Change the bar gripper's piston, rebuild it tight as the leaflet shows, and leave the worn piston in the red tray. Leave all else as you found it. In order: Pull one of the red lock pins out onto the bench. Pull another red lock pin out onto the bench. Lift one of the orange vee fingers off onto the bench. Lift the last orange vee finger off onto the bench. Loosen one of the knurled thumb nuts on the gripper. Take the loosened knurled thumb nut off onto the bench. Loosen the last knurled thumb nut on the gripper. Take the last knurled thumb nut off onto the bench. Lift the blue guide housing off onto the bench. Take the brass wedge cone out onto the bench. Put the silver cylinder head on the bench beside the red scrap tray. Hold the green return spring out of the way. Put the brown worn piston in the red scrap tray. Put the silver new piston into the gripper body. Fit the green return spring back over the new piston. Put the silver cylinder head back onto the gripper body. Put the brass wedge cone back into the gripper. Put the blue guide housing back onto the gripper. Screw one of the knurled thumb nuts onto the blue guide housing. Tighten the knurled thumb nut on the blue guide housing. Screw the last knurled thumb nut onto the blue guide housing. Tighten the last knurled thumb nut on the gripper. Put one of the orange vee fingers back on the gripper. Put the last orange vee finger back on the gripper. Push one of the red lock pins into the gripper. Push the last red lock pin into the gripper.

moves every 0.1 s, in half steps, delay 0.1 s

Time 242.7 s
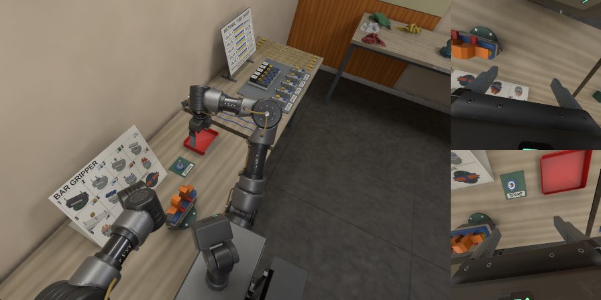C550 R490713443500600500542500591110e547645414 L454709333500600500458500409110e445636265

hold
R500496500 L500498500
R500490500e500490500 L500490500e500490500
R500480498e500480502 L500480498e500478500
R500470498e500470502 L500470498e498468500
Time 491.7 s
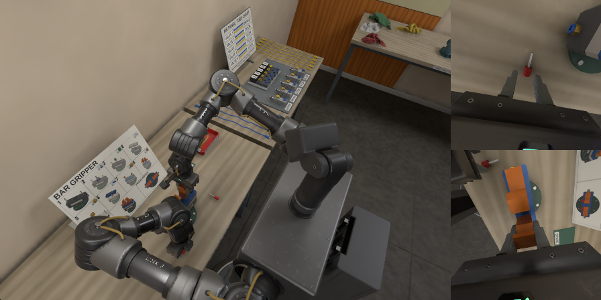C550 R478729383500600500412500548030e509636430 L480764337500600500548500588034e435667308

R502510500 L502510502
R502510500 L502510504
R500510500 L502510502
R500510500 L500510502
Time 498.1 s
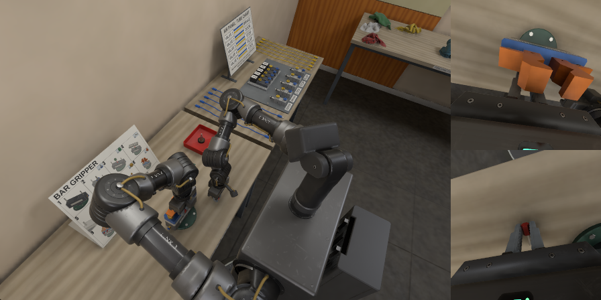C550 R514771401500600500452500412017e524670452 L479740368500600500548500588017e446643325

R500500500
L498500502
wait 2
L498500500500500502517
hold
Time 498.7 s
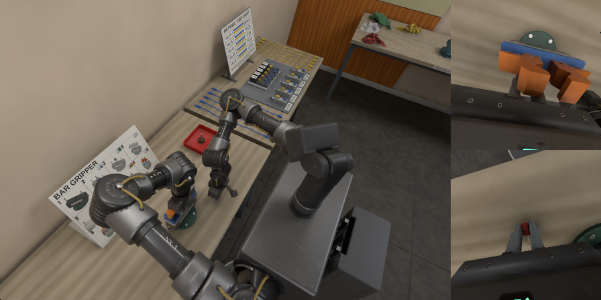C550 R514771401500600500452500412017e524671452 L478741368500600500548500588017e446644325

hold
hold
L502496500
R500490500 L502480500
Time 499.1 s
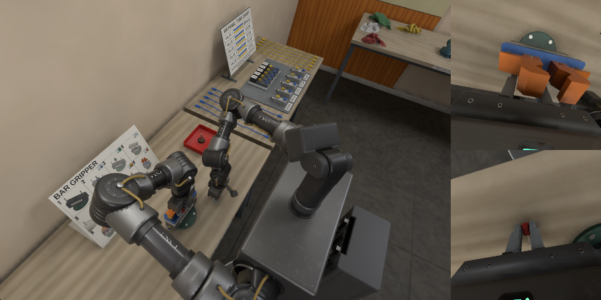C550 R514771401500600500452500412017e524670452 L478741368499600500548500588034e446643325

R500478498 L500462500
R495464488 L500446500
R488454477 L500434498
R481448461 L500428498e509444483
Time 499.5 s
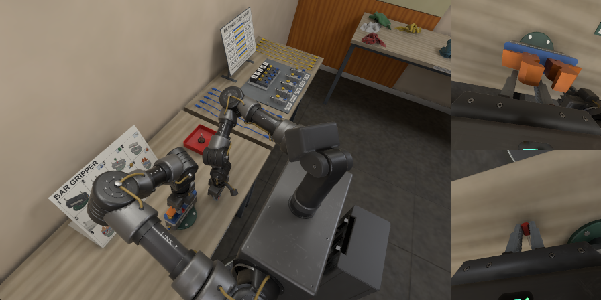C550 R513767400500600499452499412017e523667452 L478733368499600500548500588034e446638323

R474444448 L500432496500500498504e509446479
R470442442 L488438477
R468444440 L473448454500500500519
R466446438 L453464427
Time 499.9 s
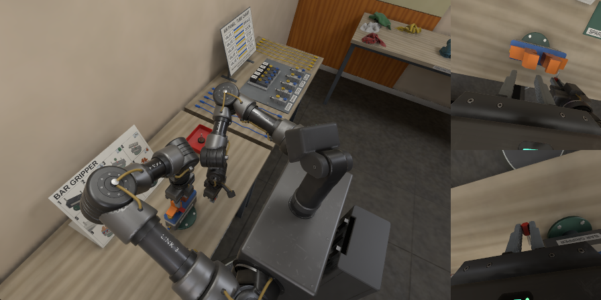C550 R508755390500600500452500412017e514657443 L477719367500600500548500588038e447627318

R462450438 L441478404500500500523
R462456446500498500500e472456446 L435492392
R465464456 L435502392498500500509
R470476474 L441510400e473504392
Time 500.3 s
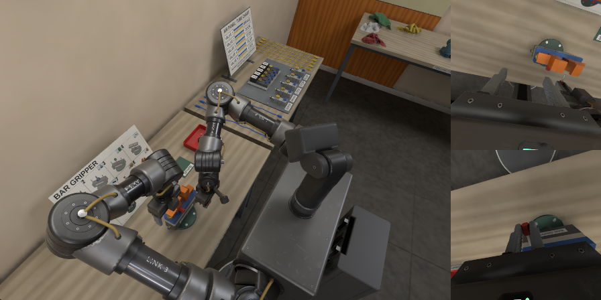C550 R501744377500600500452500412017e507648431 L466713348500600501548500588075e439623297

R476488494 L448512413e490490404
R480494505 L462514436e495490426
R484498507 L475512460500500500500e497500452
R488500507 L486510477
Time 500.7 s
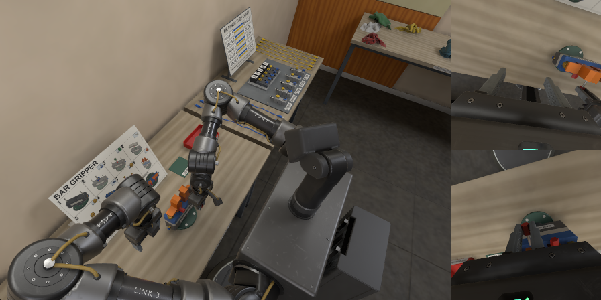C550 R495741374500600500453500412017e506645428 L454716329500600500548500588080e435623276

R492500505 L491508489
hold
hold
hold
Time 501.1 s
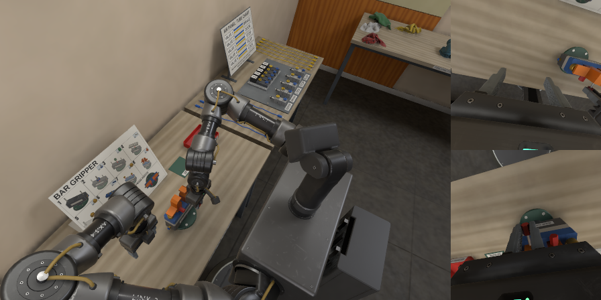C550 R493741375500600500452500412017e506645428 L452718326500600500548500588080e435624272

hold
R500500500
R496500502
R492500505
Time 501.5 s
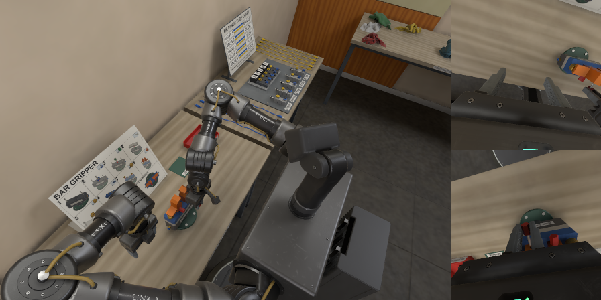C550 R493741375500600500453500412017e506645428 L452718326500600500548500588080e435624273

R492500507
R492500507
R490500505
R490500505
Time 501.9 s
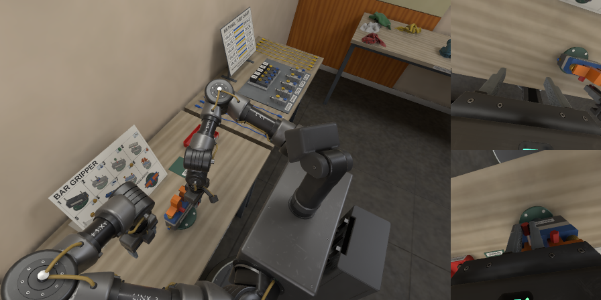C550 R491741376500600500452500412017e506645429 L452718326500600500548500588080e435624273

R492500505
R492500505
R490500505
R490500507
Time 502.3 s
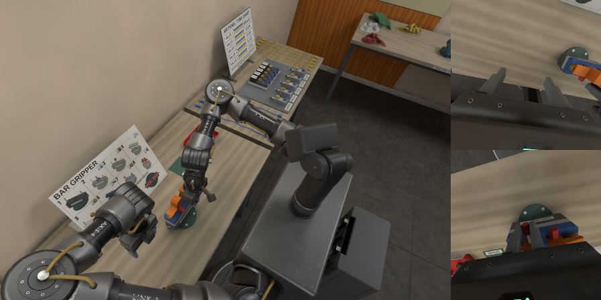C550 R489741377500600500453500412017e507645429 L452718326500600500548500588080e435624273

R490500505
R490500505
R490500505
R492500505
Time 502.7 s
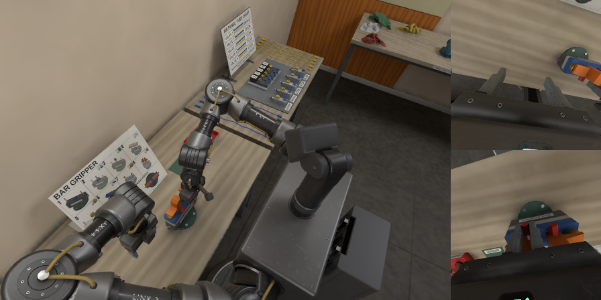C550 R487741379500600500453500412017e507645430 L452718326500600500548500588080e435624273

R490500505
R490500507
R492500507
R494500504
